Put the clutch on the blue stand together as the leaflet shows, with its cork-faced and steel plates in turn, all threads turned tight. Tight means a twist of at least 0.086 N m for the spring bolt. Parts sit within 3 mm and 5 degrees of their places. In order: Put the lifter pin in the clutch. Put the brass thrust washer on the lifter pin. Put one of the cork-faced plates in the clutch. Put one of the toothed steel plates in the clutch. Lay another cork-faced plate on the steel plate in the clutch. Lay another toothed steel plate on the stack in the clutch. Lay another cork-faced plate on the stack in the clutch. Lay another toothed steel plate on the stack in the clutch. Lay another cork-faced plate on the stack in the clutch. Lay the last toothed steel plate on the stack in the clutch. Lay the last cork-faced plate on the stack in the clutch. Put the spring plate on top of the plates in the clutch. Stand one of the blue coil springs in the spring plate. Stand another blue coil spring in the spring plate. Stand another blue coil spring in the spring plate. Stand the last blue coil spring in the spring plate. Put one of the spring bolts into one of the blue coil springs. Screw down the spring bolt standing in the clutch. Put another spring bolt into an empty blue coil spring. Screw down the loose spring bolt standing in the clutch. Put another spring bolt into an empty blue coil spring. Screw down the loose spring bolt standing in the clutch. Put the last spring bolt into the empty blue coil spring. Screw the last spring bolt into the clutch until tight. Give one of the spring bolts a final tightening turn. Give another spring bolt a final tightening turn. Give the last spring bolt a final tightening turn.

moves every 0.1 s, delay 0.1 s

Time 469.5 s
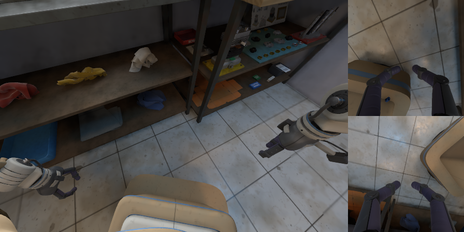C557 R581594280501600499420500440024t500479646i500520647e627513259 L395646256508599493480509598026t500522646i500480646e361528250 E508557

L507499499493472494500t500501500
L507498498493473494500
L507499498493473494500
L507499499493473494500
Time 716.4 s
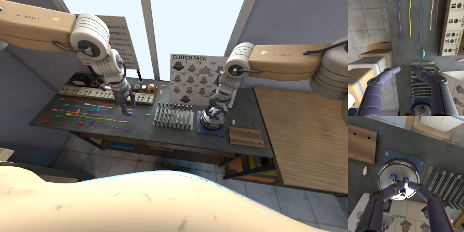C557 R553624334500600500400500495005t500489645i500511646e585531296 L454608330500600500514500599023t500520646i500480647e409516310 E508557

R500498499500519500500
Ri500459471
hold
hold
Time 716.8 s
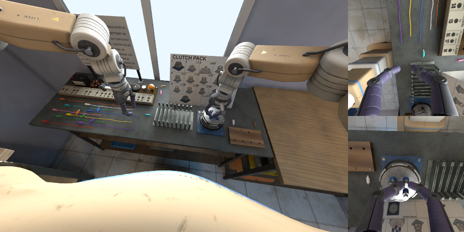C557 R553624334499600499401500516005t500489645i500511646e586532297 L454607330500600500514500599023t500520646i500480647e409516310 E508557

R500498499501518500500
R500498499501535500500e499503501
R501498499500542500500
R501498499500541500500e497500502
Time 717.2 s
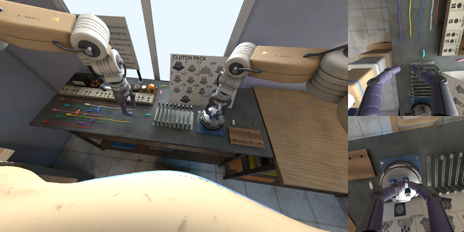C557 R553625334499600500411499546005t500489645i500511646e586534296 L454609330500600500514500599023t500520646i500480647e409516311 E508557

R501499499500527499500
hold
hold
R501499499500500500500
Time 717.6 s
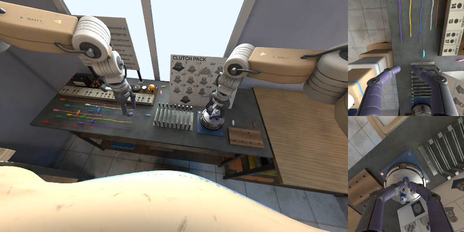C557 R553625334500600500430500571005t500489645i500511646e586534297 L454609330500600500514500599023t500520646i500480647e409517311 E508557

R501499499500502500500
R501499499500511500500
R501499499500519500500e497499500
R501499499500515500500
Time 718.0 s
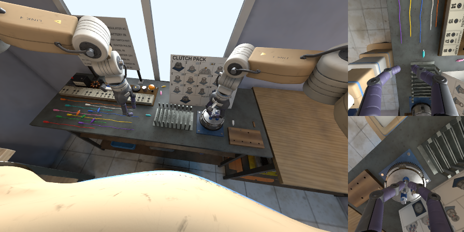C557 R553625334500600500438500578005t500489645i500511646e586534297 L454609330500600500514500599023t500520646i500480647e409517311 E508557

hold
hold
hold
R501498499t500516493i500477489
R501496499t500499500i500499500
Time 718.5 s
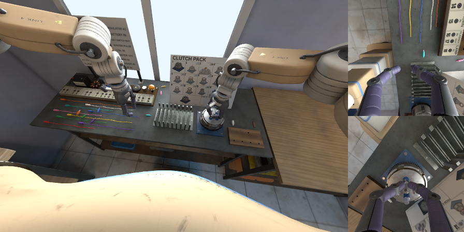C557 R553626334500600500445500583005t500489645i500511646e586534297 L454609330500600500514500599023t500520646i500480647e409517311 E508557

R502487498t500498500i500502500
R503479498500498500500t500498499i500503499e502484500
R505483497500485500500t500497500i500503500e501482499
R507490497500471500500t500497501i500503501
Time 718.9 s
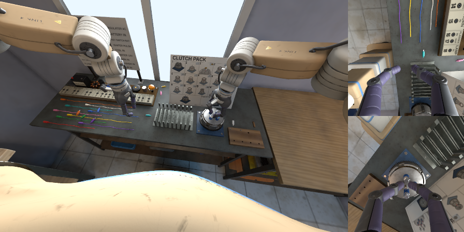C557 R554620334500600500438500579010t500486645i500513646e587528296 L454609330500600500514500599023t500520646i500480647e409517311 E508557

R508495497500460500500i500502501
R509498497500454500500t500498501
R509499498500453500500i500501500
R509500497500453500500t500499500
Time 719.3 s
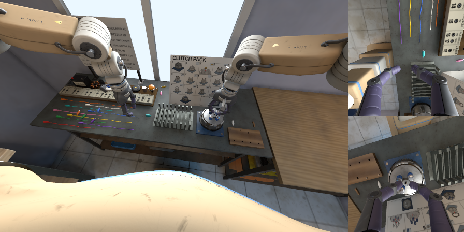C557 R558619333500600500403500526014t500484646i500515646e589524295 L454609330500600500514500599023t500520646i500480647e409517311 E508557

R509501497500455500500i500501500
R508501497500458500500e498491499
R506500498500464500500e499493499
R504501498501471500500e499500500
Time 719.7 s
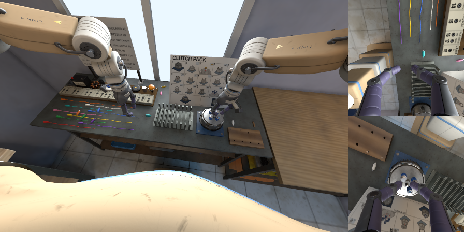C557 R561620333500600500406500465016t500484646i500516646e589521295 L454609330500600500514500599023t500520646i500480647e409517311 E508557

R504507499501484500500e501508501
R504512498500494500500e502516502
R503509498
hold
